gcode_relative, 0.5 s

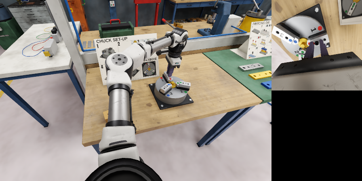R 769 -362 125, 0 0 -100, 99 -13 0, 21. Base. Head -14 46. Camera 248 -19 577, 67 -17 -72, -24 -97 0

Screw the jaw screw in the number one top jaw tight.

G91 G1 X0.2 Y-0.1 Z-0.2 A0.1 B0.0 C6.3 S0.0
